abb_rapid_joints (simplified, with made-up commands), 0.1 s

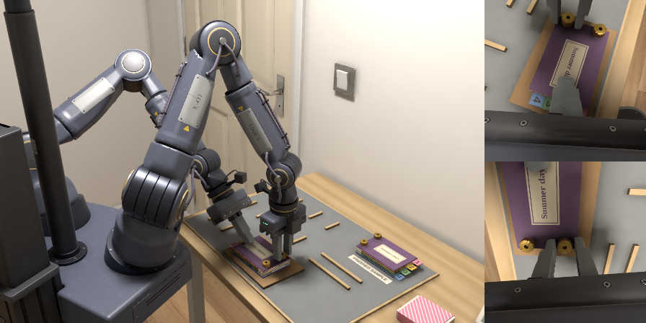R joints -20 41 -69 126 48 31 28, 302 -373 58, 0 0 -100, 96 -29 0, 24. L joints -26 72 27 98 129 -8 -13, 312 -269 54, -8 -64 -76, -99 13 0, 0. Torso joints 533. Base. Camera -619 -853 805, 76 49 -44, 53 -85 -2
T_ROB_R: MoveAbsJ [-20.2,41.1,-68.9,126.3,48.1,30.6,27.6], v10, fine, tool0;
T_ROB_R: g_MoveTo 24.0;
T_ROB_L: MoveAbsJ [-25.5,71.7,27.4,97.9,128.6,-8.1,-12.8], v10, fine, tool0;
T_ROB_L: g_MoveTo 0.0;
Set_torso [533.4];
Set_base [0.0,0.0,0.0];

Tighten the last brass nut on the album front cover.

T_ROB_R: MoveAbsJ [-16.8,36.2,-63.1,126.3,37.8,26.9,7.7], v300, fine, tool0;
T_ROB_L: MoveAbsJ [-25.7,72.1,27.0,97.7,128.6,-8.4,-12.8], v40, fine, tool0;
T_ROB_L: g_MoveTo 0.2;
